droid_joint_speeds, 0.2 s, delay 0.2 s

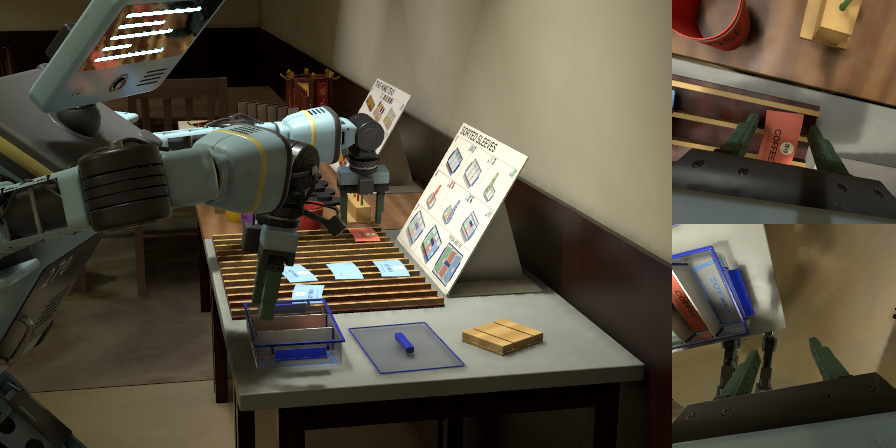R joints 144 30 -102 102 114 -93 48, 469 -138 136, -17 -9 -98, 35 -94 2, 68. L joints 118 64 -81 35 75 -89 79, 490 752 45, -6 17 -98, 95 33 0, 68. Torso joints 307. Base. Camera 807 -1562 625, -16 96 -25, 99 16 0

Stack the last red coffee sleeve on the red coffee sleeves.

[0.00, 0.00, 0.00, 0.00, 0.00, 0.00, 0.00, 0.38, -0.09, -0.02, 0.02, -0.04, 0.03, 0.07, 0.00, 0.42, 0.000, 0.000, 0.000, 0.00]
